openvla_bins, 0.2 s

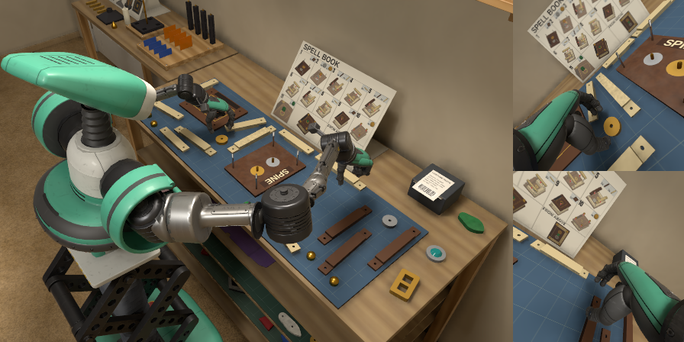R 274 16 1354, -1 72 69, 80 -41 44, 50, tips 15 14 125, 23 79 125, 6 79 125, -10 40 66, -22 39 59. L -127 -152 1610, 0 72 69, -87 34 -36, 50, tips 14 -14 124, 24 -79 126, 6 -79 125, -10 -40 67, -21 -39 59. Base. Camera 1081, 0 -72 -70

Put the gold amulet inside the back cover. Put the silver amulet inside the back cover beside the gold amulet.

163 143 112 128 126 125 133 128 128 128 128 128 128 128 128 128 128 128 128 128 128 128 129 135 133 128 130 128 133 129 128 128 128 128 128 128 128 128 128 128 128 128 128 128 128 128 128
